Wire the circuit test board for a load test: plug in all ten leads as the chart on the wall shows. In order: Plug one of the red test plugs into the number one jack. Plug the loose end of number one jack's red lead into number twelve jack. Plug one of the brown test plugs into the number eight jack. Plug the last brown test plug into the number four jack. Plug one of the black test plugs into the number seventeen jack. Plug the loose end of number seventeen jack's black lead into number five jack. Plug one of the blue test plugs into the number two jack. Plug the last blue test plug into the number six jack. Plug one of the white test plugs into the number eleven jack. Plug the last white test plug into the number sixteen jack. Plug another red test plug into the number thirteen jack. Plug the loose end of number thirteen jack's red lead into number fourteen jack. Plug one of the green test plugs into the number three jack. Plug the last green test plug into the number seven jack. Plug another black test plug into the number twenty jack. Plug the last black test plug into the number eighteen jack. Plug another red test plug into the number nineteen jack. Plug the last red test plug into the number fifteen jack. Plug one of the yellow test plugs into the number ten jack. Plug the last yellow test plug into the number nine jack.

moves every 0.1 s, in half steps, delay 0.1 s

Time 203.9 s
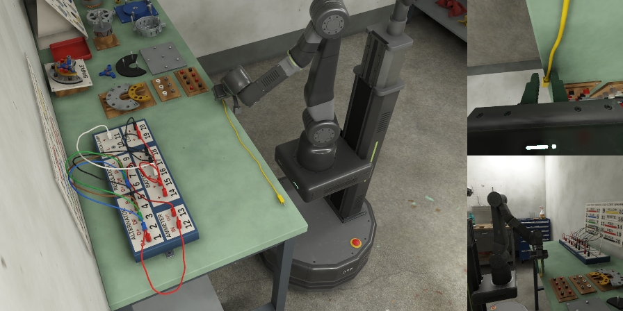C548 R488785585477579557407500462019e568677546

R504470491
R509450480
R515456467
R517476462
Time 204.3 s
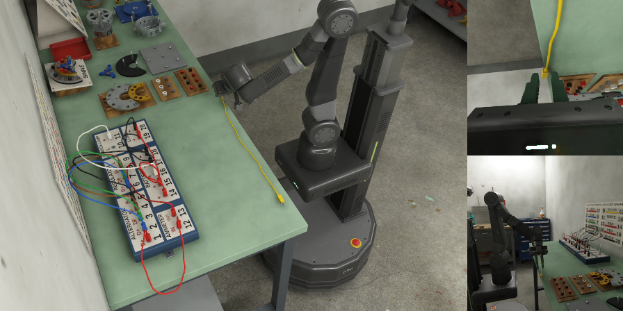C548 R489777581477579557407500462019e577677547

R510490474
hold
hold
hold
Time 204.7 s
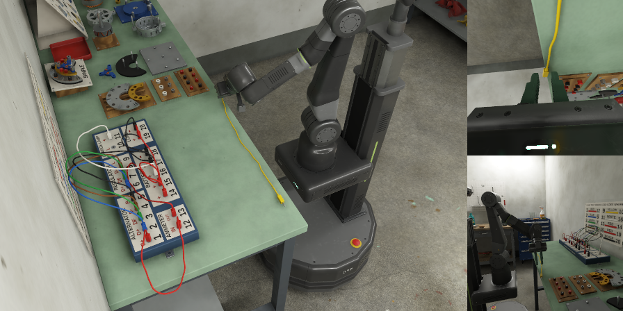C548 R491775577477579557407500462019e579677547

R489504524505510502500
R479510550512522503500
R475520559515528505500
R477528555515528505500
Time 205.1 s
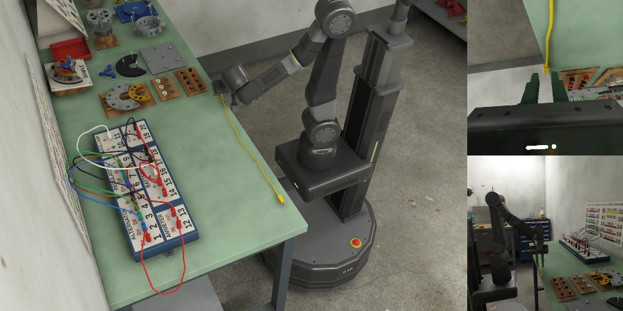C548 R487778586483574565403500475019e567677545

R486532535510518502500
R494532517
R502522505
R502510501
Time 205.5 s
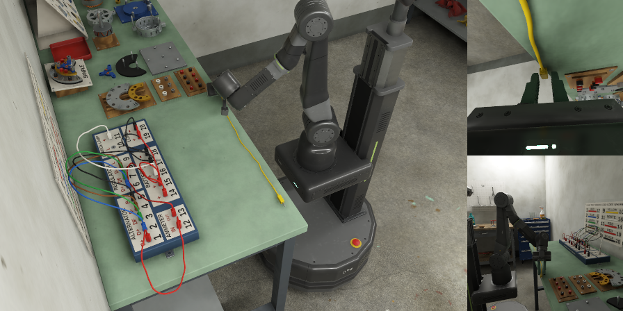C548 R485784591488571569401500483019e556679545

hold
hold
R501500498500500500481
hold
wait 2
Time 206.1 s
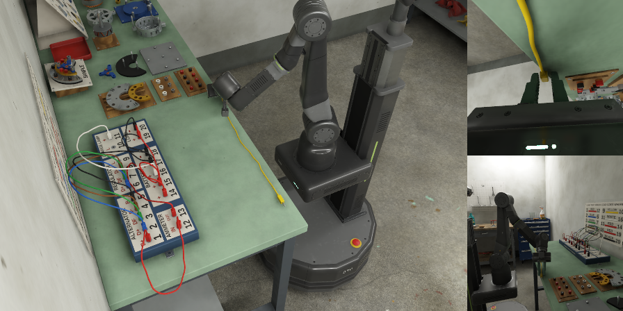C548 R485785591488571569401500483012e556679545

R502500501
hold
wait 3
R496464494
R489430486499502502500
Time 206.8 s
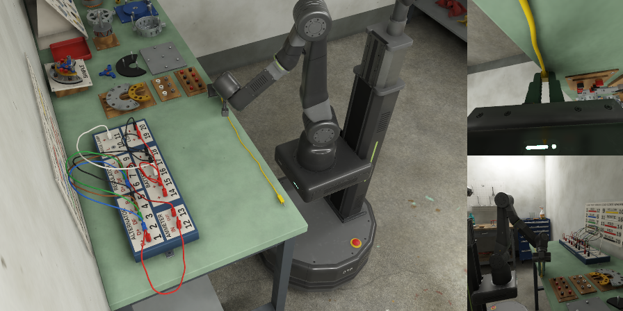C548 R485784591488571569401500483011e558678545

R466418465493506506500
R442422445485512509500
R426434431472518514500
R420444426462524520500
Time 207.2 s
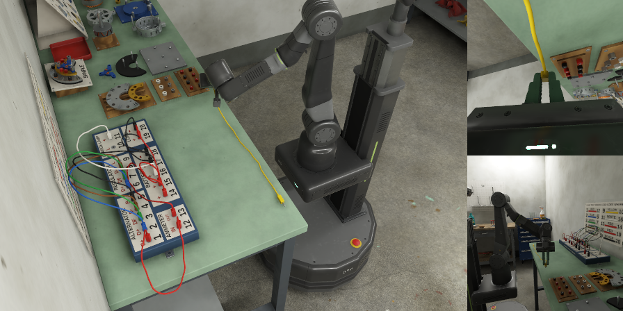C548 R476767582489576564401494490011e561678544

R418448425459528523500
R418448425457530522500
R419448428456530524500
R420450430456528524500
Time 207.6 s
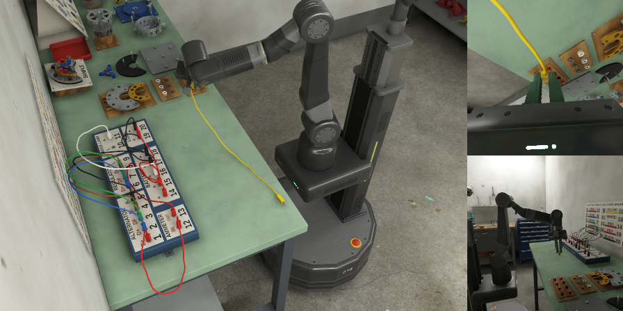C548 R457755565486591540404478516011e553679542

R420454430456528524500
R419460428456530524500
R419472428456530524500
R419480428456530524500
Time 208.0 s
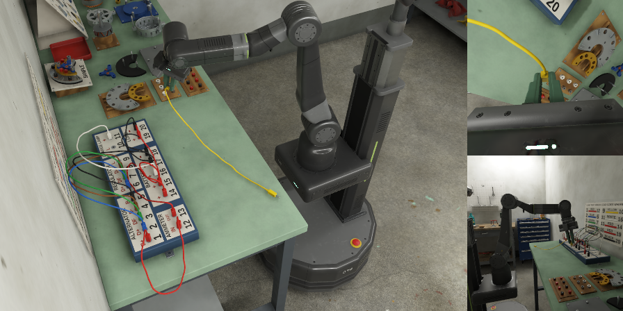C548 R439746549475596513415472545011e544682541

R421488429458530525500
R421492429458528525500
R421494429456528524500
R422496429456530524500
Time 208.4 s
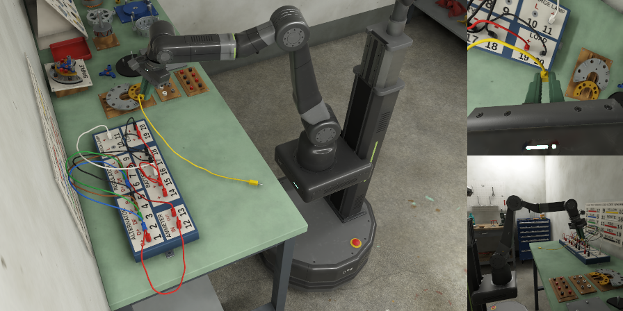C548 R421743533459591490433478570011e537684539

R424498430455530526500
R426506431458530525500
R435538440464526521500
R448570450473518516500
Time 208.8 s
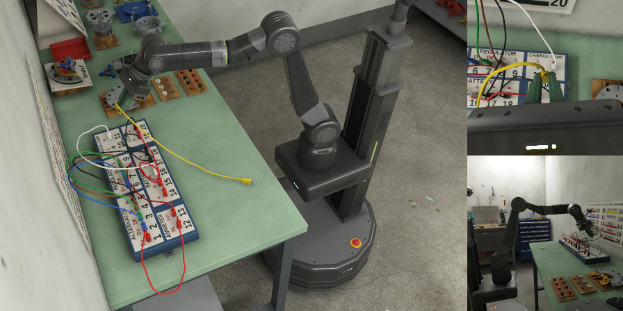C548 R404745518441576474453494588011e530688536

R470590473484510510500
R491596491
R502576501499502502500
R504552502
